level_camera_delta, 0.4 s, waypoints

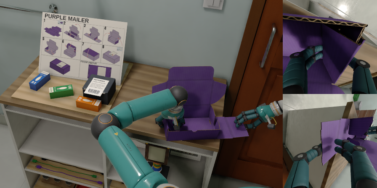R 465 984 979, -77 64 1, -63 -76 -16, 23, tips 0 -21 146, 12 20 146, -12 20 146. L 154 974 960, -3 95 31, -99 1 -12, 37, tips 0 29 145, 12 -25 145, -12 -27 147. Base. Camera 995, 2 64 76, 100 -4 0

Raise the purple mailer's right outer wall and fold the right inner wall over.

R489453500500500500499t500500500i500500501m500500501 L500505500500500501501t500499500i500496502m500500500 B500500500
